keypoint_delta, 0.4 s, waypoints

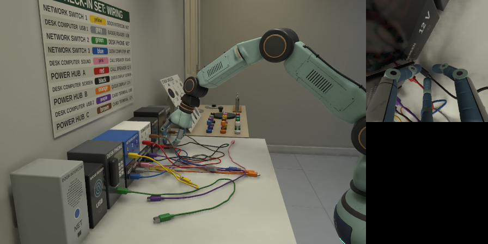R -56 350 1157, -41 91 7, 89 42 -17, 27, tips 0 -22 147, 19 11 146, -18 11 146. Base. Camera 381, 0 22 98, 100 1 0

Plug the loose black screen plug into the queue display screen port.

R506500510502502488493498488t500501500i500500500m499498500
